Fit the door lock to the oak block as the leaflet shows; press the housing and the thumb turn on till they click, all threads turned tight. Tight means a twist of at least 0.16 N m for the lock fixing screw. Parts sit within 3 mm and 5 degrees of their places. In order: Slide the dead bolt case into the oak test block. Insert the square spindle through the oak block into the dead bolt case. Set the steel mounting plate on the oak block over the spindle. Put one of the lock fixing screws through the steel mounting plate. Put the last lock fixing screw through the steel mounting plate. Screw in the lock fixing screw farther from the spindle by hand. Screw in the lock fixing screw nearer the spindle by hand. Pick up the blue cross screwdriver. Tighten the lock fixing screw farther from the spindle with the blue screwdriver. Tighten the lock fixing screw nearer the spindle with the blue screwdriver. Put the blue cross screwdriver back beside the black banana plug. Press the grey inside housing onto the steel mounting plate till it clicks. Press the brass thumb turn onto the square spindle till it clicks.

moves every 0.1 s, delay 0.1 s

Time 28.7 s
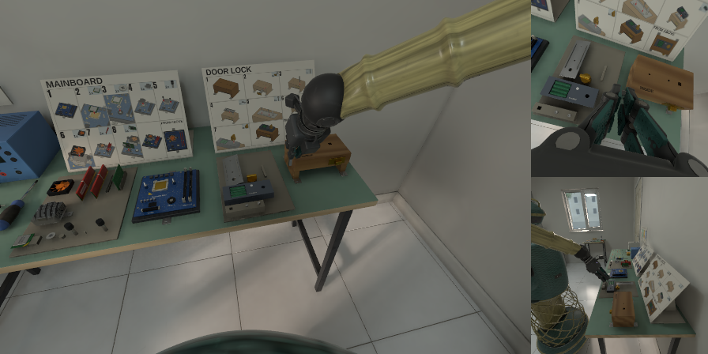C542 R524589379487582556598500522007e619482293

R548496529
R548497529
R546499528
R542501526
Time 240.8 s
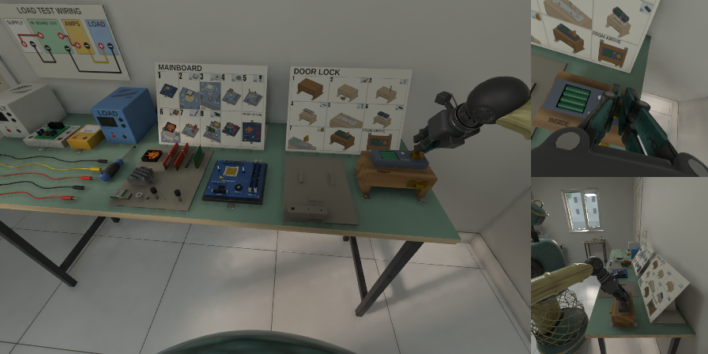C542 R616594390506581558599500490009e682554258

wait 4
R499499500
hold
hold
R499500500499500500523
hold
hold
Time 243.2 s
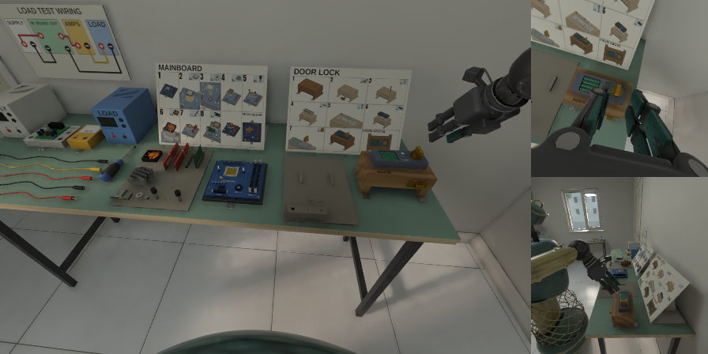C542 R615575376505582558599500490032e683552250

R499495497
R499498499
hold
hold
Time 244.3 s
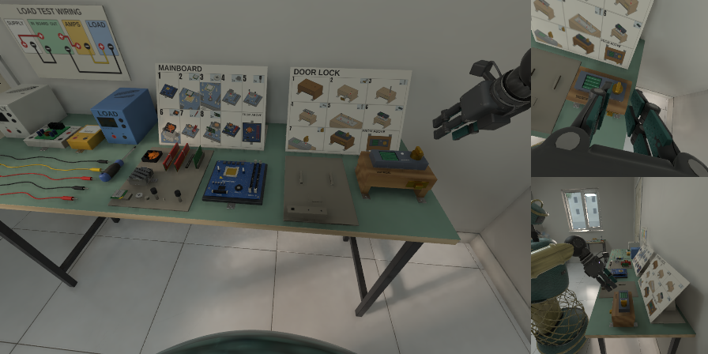C542 R614572374505582557599500490032e683551249

done
